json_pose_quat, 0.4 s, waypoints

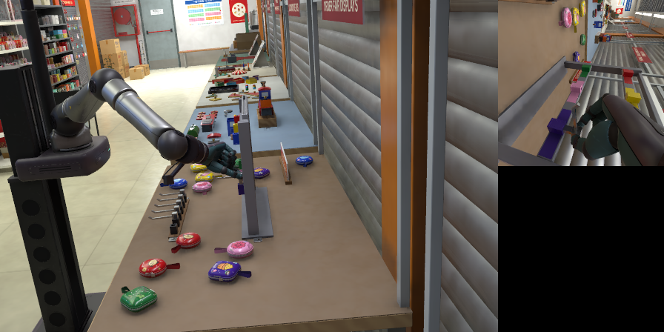R 650 -363 170, 80 2 -60, -1 100 3, 3, tips 15 34 124, 16 60 126, 7 45 62, -10 42 56, -22 42 51. Base. Camera 702 -1714 617, -1 95 -30, 100 -1 -9
{"arm": {"position": [0.650, -0.363, 0.170], "rotation": [0.448, 0.003, 0.894, 0.013], "gripper": 0.003, "thumb": [0.015, 0.034, 0.124], "index": [0.016, 0.060, 0.126], "middle": [0.007, 0.045, 0.062], "ring": [-0.010, 0.042, 0.056], "little": [-0.022, 0.042, 0.051]}, "base": [0.000, 0.000, 0.000]}

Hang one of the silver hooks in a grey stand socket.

{"arm": {"position": [0.649, -0.363, 0.158], "gripper": 0.000, "thumb": [0.016, 0.048, 0.120], "index": [0.018, 0.047, 0.121]}}
